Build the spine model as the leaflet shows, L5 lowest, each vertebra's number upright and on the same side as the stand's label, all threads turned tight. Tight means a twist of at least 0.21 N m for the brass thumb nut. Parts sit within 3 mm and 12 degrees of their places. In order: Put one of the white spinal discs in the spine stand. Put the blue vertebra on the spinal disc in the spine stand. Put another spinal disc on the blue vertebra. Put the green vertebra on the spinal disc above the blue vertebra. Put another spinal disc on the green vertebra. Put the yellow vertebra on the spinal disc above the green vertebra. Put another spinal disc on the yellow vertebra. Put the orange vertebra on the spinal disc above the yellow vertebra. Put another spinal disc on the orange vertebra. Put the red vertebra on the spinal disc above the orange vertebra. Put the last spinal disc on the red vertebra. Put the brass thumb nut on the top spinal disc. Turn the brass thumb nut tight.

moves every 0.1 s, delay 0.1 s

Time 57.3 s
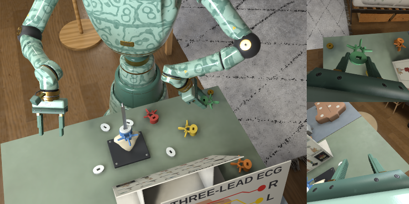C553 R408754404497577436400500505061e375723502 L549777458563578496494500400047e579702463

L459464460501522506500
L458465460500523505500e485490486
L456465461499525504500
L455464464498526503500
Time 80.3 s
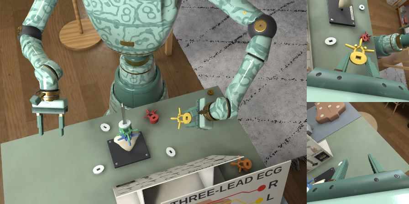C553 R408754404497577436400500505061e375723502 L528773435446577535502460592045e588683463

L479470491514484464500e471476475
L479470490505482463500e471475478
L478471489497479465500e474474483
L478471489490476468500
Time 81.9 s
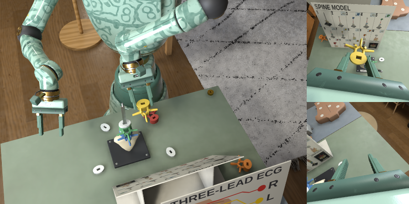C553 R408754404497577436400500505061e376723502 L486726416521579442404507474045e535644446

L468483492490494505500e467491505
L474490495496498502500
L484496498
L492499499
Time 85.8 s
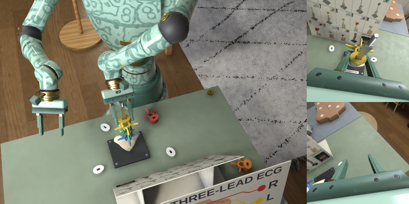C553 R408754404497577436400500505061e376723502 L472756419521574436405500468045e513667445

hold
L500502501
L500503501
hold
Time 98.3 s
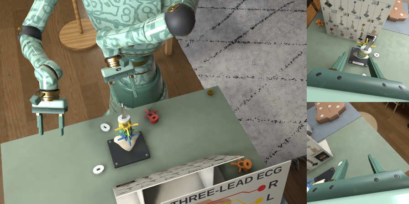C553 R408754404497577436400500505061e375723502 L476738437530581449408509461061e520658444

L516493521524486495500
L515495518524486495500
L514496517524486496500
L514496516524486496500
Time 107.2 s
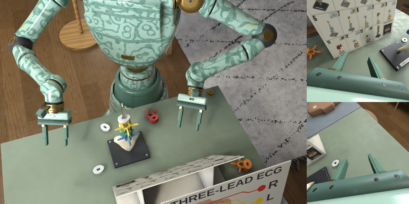C553 R408771404497577436400500505061e365732496 L529771421478557421410520539061e604714490

L470442477466534478500e502496503
L469437483461536473500e502497504
L469433491456536469500e503495504
L469433499450535465500e503494503
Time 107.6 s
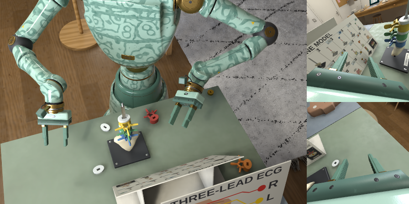C553 R408771404497577436400500505061e365731496 L518750413455532417444563554061e604713491

L471435507445534461500e503495504
L474441515440532458500e503495504
L479450523436530456500e502495504
L483460527432529454500e503496505
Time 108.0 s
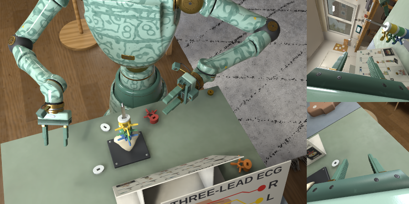C553 R408771404497577436400500505061e365731496 L505720416423504436517598486061e606709493

L490473529430528453500e502496504
L497483527429527453500
L505494523430526453500
L514502518432526453500e503494505
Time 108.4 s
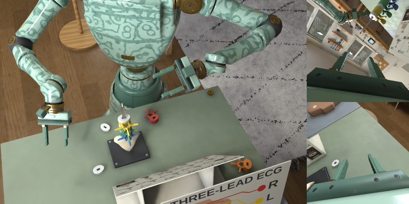C553 R408771404497577436400500505061e365732496 L501710427407513464537514408061e607707494

L522508511435526452500e503490503
L530510504439526452500e503490503
L537509497444526453500e503493504
L542507492451525454500e502491502
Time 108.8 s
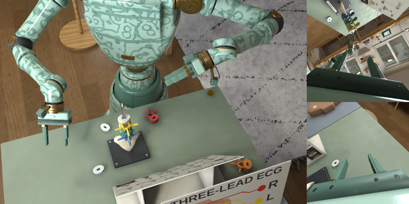C553 R408771404497577436400500505061e365732496 L509713431414542471489430429061e608705496

L545503489457523454500e502490501
L547499487462521456500e502490503
L547494487468519458500e502490503
L545491488474516461500e502491502
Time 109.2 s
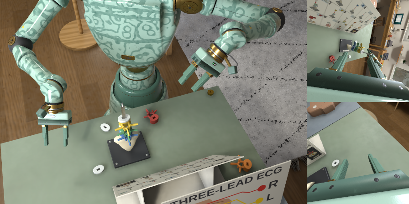C553 R407771404497577436400500505061e365731496 L530714426443570457422437501061e609701498

L541488489479513465500e501493500
L536488491484510470500e501494501
L529489493488508476500e501493502
L522490496492506482500e501495501
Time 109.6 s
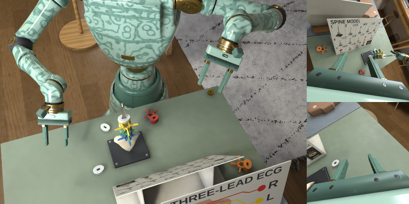C553 R408771404497577436400500505061e365731496 L546710422469576443406483529061e610699499

L515493497495503487500
L508496498
L502499500499500498500
hold
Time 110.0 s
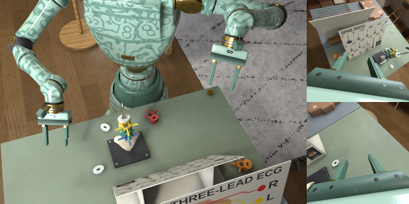C553 R408771404497577436400500505061e365732496 L551707421478577439406500533061e610699498

L500500501
hold
L502504499501500500507
L507512496
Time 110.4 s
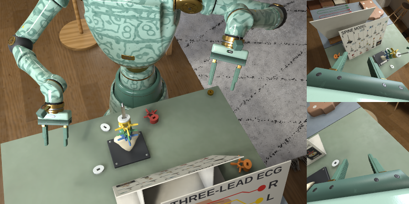C553 R408771404497577436400500505061e365732496 L551708421478576439406500533061e610699498

L513523493500498502500
L518534489499492505500
L520539488499482511500
L519536488499470519500
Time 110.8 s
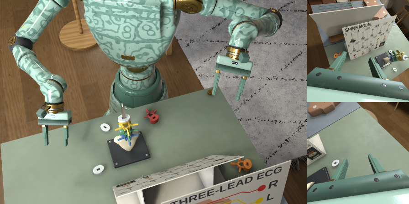C553 R408771404497577436400500505061e365732496 L557719417479575438404495526068e609707502

L516531490499460525500
L514525492499457528500
L512522493498457529500e488527508
L511521493498458530500e486528504
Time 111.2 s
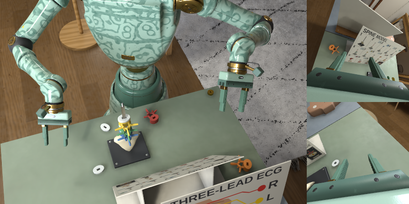C553 R408771404497577436400500505061e365732496 L565732412492569428417455467068e604723508

L511520494498458531500e485527501
L511520494499458531500e484526498
L511521494499459531500e482527495
L511521494499459532500e479528493
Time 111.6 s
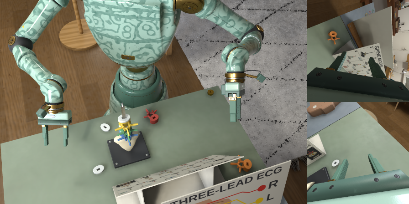C553 R408771404497577436400500505061e365732496 L570741409505567426476429434068e597734508

L511521494499459532500e476528491
L510521494500460532500e473527488
L509522494501460531500e472526486
L510522494501459531500e470523483
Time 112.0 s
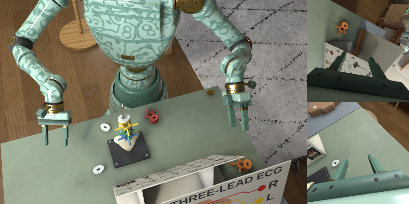C553 R408771404497577436400500505061e365732496 L574749407513572431540433438068e589743505

L510521494501458531500e469521481
L510521495502458530500e469518479
L509521495504458529500e468514476
L509522495505458528500
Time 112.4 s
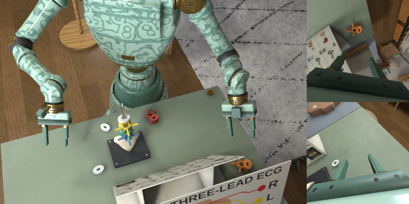C553 R408771404497577436400500505061e365732496 L579760404517582445594471485068e573753495

L509522495506457527500
L509522496508456525500
L509521496509456523500
L509521496511455521500
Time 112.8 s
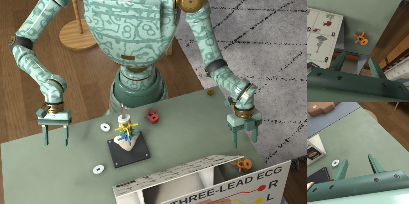C553 R408771404497577436400500505061e365731496 L583770402511593465589506545068e560754482

L509522495513454519500
L509524495515454516500
L511528495516457511500
L512532495514464506500
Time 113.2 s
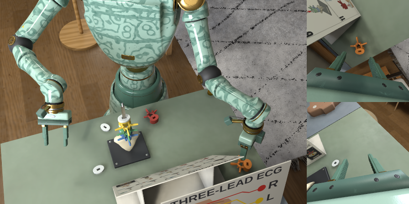C553 R408771404497577436400500505061e365731496 L586779400503599487548510587068e554749470

L512532496510475503500
L510528497505488501500
L507521498501496499500
L505513499499499499500
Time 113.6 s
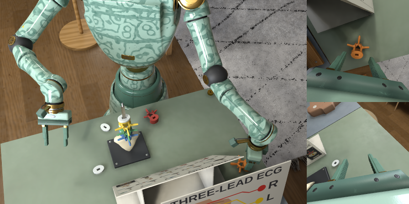C553 R408771404497577436400500505061e365731496 L589792398499600502519499598068e557741462

L504507501
L502503501
L501502500
hold
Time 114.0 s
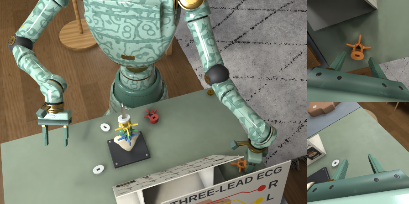C553 R408771404497577436400500505061e365731496 L590795397500600501518500598068e559741462

hold
hold
L501502500500497500500
L502506500500494500500
L502509500500494500500
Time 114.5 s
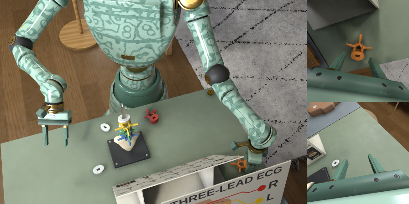C553 R408771404497577436400500505061e365731496 L591796397500600501516499599068e559740462

L502510500500496499500
L501509500
L500508500499499500490
L500505500
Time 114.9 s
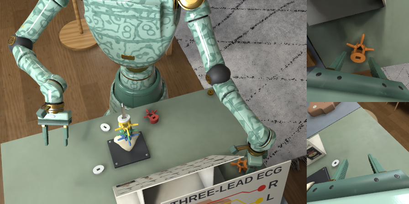C553 R408771404497577436400500505061e365731496 L591801397500600500510500599068e560740462

L500502500
L500500500500500500500
hold
hold
L500500501500500500460
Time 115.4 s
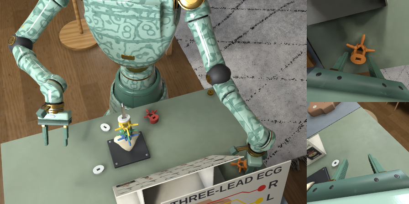C553 R408771404497577436400500505061e365731496 L591801397500600500510500599058e560740462

L500500501500500500460
L500500501500500500490
L500500500500500500490
L500499500500500500490
L500494500
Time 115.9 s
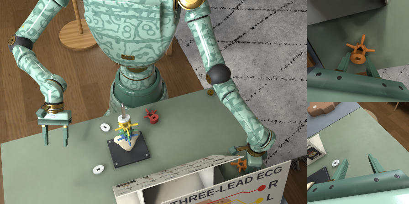C553 R408771404497577436400500505061e365731496 L591801397500600500510500599043e560740462

L500488500
L500484500
L500483501
L500489501
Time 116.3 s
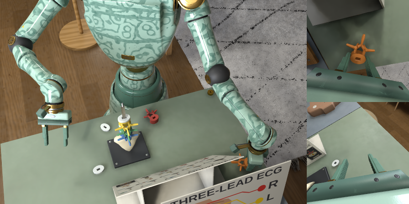C553 R408771404497577436400500505061e365731496 L591797397500600500510500599043e559740462

hold
L500499500
hold
hold
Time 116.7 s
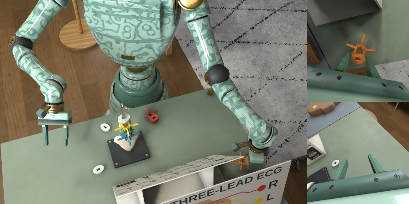C553 R408771404497577436400500505061e365731496 L591795397500600500510500599043e559740462

hold
Le507500503
Le515499506
Le520498508
Le521496508
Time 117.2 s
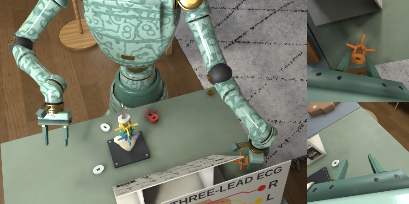C553 R408771404497577436400500505061e365732496 L591795397501600500510499599043e564740464

Le521494507
L501500501e521492507
Le521490506
Le520488505
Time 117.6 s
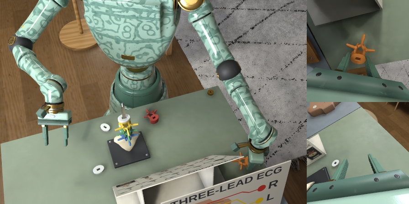C553 R408771404497577436400500505061e365732496 L591795397501600500511500599043e572737467

Le519487503
L501499500e518486502
Le516485501
L501499501e515484501
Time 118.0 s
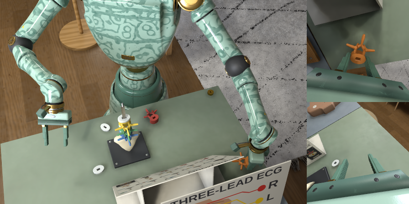C553 R408772404497577436400500505061e365732496 L591795397500600500511500599043e578733467

Le514483500
Le512483499
L501498500e510483498
Le509483497
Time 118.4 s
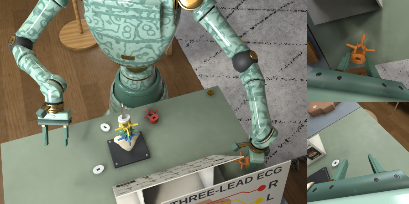C553 R408771404497577436400500505061e365732496 L591795397500600500511500599043e584726467

Le507484497
L500493502
L498484503500500500500e510487504
L491473506500502500500
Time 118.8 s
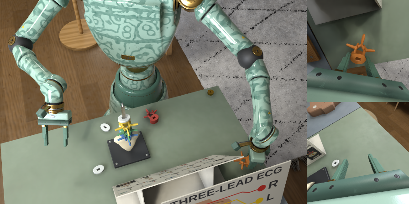C553 R408771404497577436400500505061e365732496 L591792397500600500511500599043e588718467

L483463509500507500500
L474458514500517500500
L467456519501528501500
L463459521501538501500
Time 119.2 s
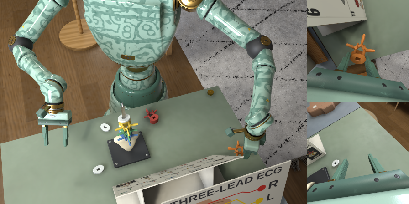C553 R408771404497577436400500505061e365731496 L581776403500600500533500594043e596710473

L463463520501545501500
L463467518501549501500
L463469518502550501500
L463470517502550500500
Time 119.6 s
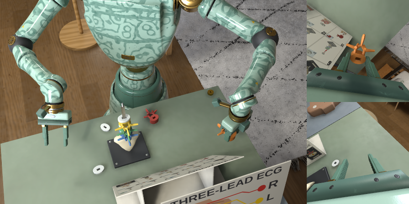C553 R408771404497577436400500505061e365731496 L565762412500600500585500552043e599706475

L462471517501551500500
L461472516500551501500
L461473516501551501500
L460473515501550500500
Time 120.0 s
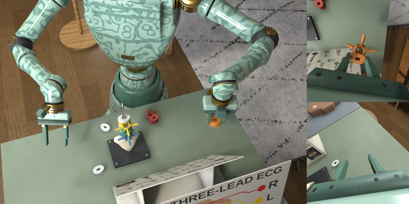C553 R408771404497577436400500505061e365731496 L552752418500600500600500492043e598705473

L459473514501550500500
L458474514501550500500
L458475513500550501500
L458475512500550501500
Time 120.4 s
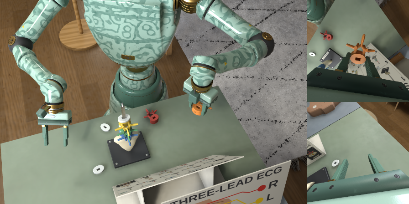C553 R408771404497577436400500505061e365731496 L533740425500600500562500422043e591704463

L457476511500550500500e476486473
L456477509500550500500e474478472
L456477507501549500500e472476473
L456478506501549500500e467478474
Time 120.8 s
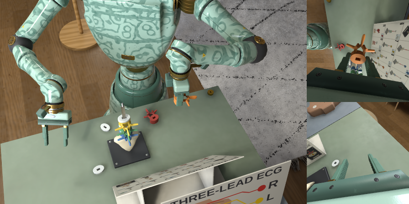C553 R408772404497577436400500505061e365732496 L514730429500600500494500400043e579697452

L455479504501549500500e465478476
L453481502500549501500e461478478
L451482499500549501500e457483480
L448484497500546501500e452486482
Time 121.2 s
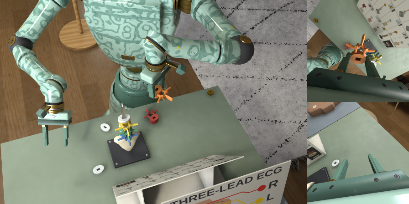C553 R408772404497577436400500505061e365732496 L498723430501600500436501423043e567689444

L443486495500540500500e445490484
L445492494500530500500e448491489
L450498494499518501500
L460502495499509502500
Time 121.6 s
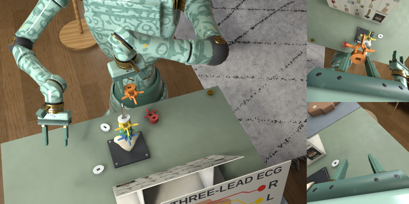C553 R407771404497577436400500505061e365732496 L475719428501600501406502466043e545684438

L471505497
L481505499
L489504500
L495502500
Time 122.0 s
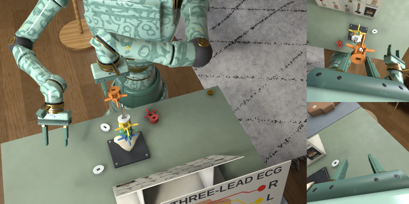C553 R408772404497577436400500505061e365731496 L464721427500600501404500471043e533685437

L497501500
L498500501500500500500
L499500501
hold
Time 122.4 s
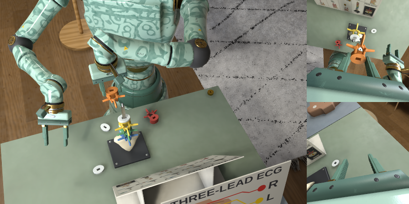C553 R408771404497577436400500505061e365731496 L462721427500600500405500470043e531686437

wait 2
L506500496
L512500491
L516501488500499500500
L516503488
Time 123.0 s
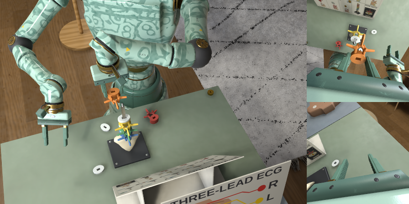C553 R407771404497577436400500505061e365731496 L465721425500600500405500470043e534686437

L514503490
L511503493
L506503496
L502504499
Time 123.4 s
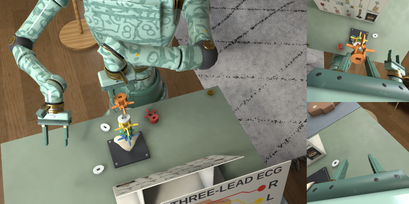C553 R408771404497577436400500505061e365731496 L471723421500600500405500469043e538688437

L501505501
L500507502
L500509501
L500509500
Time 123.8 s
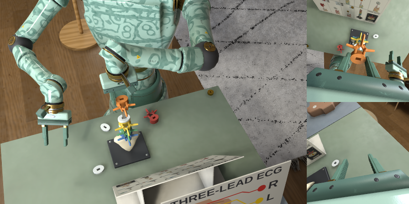C553 R407771404497577436400500505061e365731496 L471725421500600500405500469043e538690437

L500510501e500512500
L500510501
L500512501
L500514501
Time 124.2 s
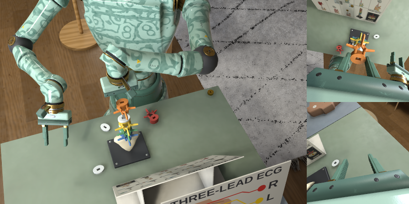C553 R408772404497577437400500505061e365732496 L471730420500600500405500469043e538695437

L500520501
L500524501
L500525501
L500523502
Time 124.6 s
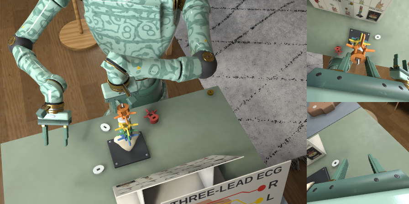C553 R408771404497577436400500505061e365732496 L471738420500600500405500469043e538700438

L500518502
L500512502
L500507502
L500505501
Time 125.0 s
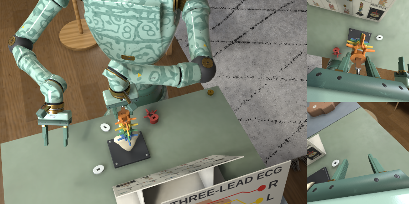C553 R408771404497577436400500505061e365732496 L471746420500600500405500469043e539707439

hold
hold
hold
R507503498500500500509 L500505502501500499516
R516507496 L500503502
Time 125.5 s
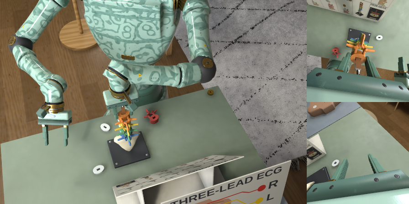C553 R408771404497577436400500505061e366732496 L471746420499600500405499469043e539707439

R526512494500499500500 L500495506e499498500
R533516493499496499500 L500481510
R539520492498488497500 L506473520499501500500
R542523490497480495500 L515473527498502501500
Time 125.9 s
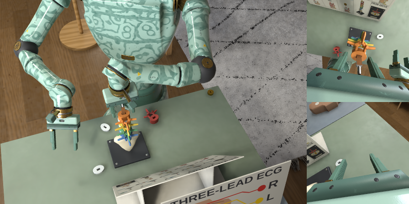C553 R417776401499577436400500502070e372735492 L471743423500600500405500469059e539705439

R542524489494474496500 L534486521495505502500
R541525490492471498500 L551499509492509502500
R535525491491475500500 L560501493489512502500e560519521
R527523492491482501500 L560496481486514503500
